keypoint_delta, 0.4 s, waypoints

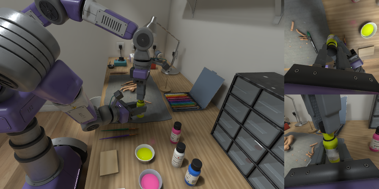R 9 358 496, 78 17 59, 60 0 -80, 34. L 9 296 496, 0 100 0, -21 0 -98, 27. Camera 464, 2 51 86, 100 -4 0

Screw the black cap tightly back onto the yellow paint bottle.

R500500500519499474480499526 L500512500505501526494501474
